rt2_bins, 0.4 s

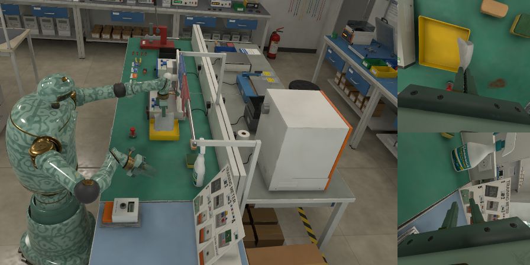R 568 -198 969, 87 0 -50, 50 -2 87, 27. L 634 289 998, 5 0 -100, -1 -100 0, 4. Base. Camera 538 -1417 2107, 15 80 -58, 99 -12 9

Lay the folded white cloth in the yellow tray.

0 128 128 128 128 128 128 193 131 169 131 128 128 128 243 128 128 128
